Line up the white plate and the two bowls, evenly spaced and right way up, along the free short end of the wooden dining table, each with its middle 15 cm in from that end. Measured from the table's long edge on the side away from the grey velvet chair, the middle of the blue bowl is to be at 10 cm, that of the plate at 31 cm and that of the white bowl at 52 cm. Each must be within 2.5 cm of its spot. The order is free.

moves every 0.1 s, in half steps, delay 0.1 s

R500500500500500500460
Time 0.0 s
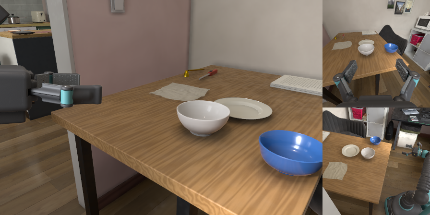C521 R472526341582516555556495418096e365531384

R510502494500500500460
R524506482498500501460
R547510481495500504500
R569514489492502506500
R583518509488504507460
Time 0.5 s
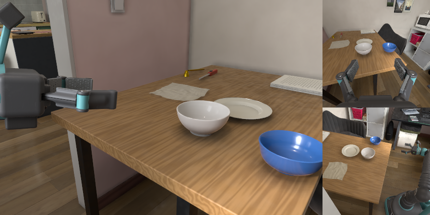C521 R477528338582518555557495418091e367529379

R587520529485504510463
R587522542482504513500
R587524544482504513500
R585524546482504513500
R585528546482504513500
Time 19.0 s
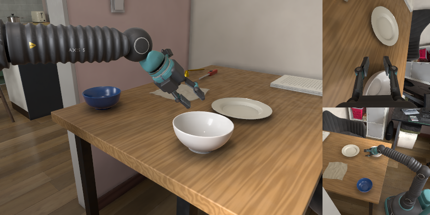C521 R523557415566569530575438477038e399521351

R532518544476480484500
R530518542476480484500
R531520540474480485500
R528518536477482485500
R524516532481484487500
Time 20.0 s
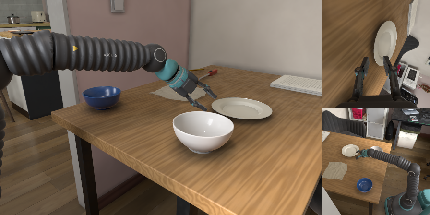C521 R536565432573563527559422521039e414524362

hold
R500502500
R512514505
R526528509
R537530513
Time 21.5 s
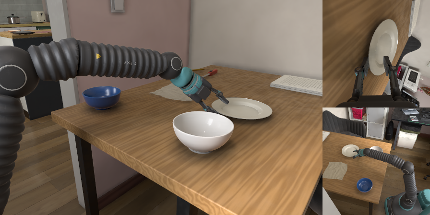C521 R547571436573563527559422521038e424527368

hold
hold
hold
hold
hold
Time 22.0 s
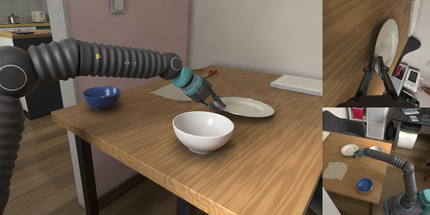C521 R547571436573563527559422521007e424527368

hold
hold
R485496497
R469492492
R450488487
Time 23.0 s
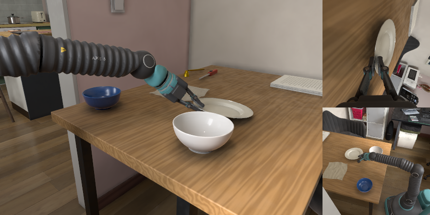C521 R526569430573562527558422522007e408522359

R411500478
R413500477
R414500476
R413500477498498501500
R411500475
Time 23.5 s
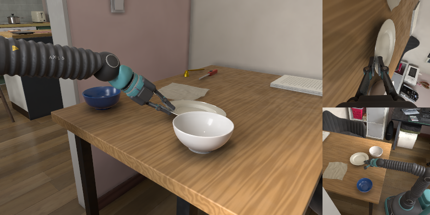C521 R505569425573562527558422522007e391521346

R413500474500498503500
R416500471
R416500469
R419500469
R426502471
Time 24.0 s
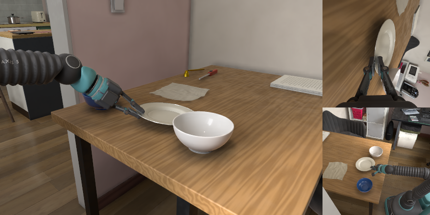C521 R479569417573562528558422522007e376524328

R438506476
R449510480498498504500
R462510485498498504500
R473508489
R485506494
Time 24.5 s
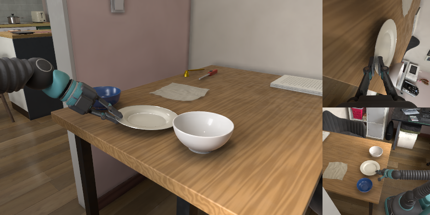C521 R466570411573562529558421522007e371529314

R493502498497500505500
hold
R500500500
R500502500500500500531
hold
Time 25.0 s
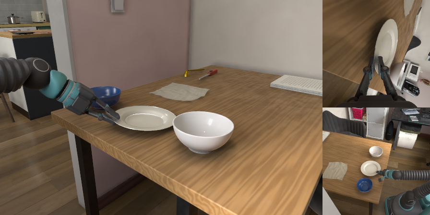C521 R464571411572563528558422523007e371530312

hold
hold
hold
hold
hold
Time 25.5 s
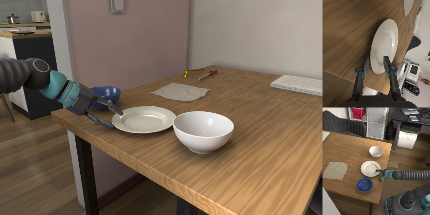C521 R464571411573563528558422523038e371530312

hold
R485496494
R470486489
R466464487
R471442488
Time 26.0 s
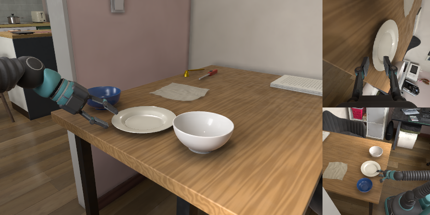C521 R460569409572563528558422523038e371531309

R479424491
R489418496
R497424500
R500436500
R502448499
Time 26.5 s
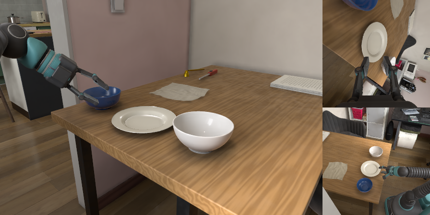C521 R456549408572563528559422523038e373532305

R500460500
R501478502
hold
hold
hold
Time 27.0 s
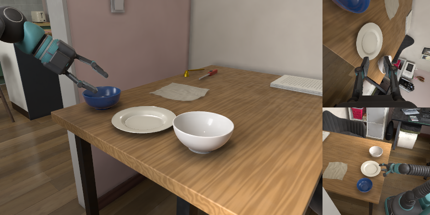C521 R456542408572563528559422523038e374531307

hold
hold
hold
hold
hold
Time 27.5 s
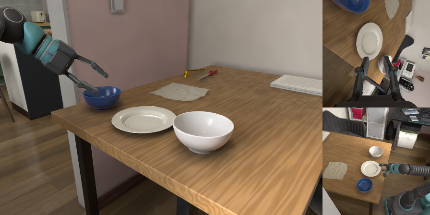C521 R456542408572563528559422523038e374531307

hold
hold
hold
hold
hold
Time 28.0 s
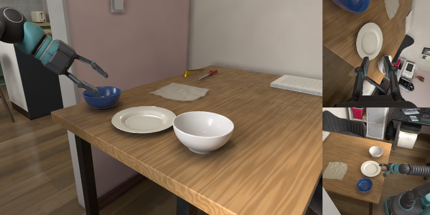C521 R456542408572563528559422523038e374531307

hold
hold
hold
hold
hold
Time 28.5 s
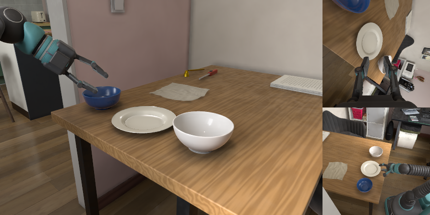C521 R456542408572563528559422523038e374531307

done
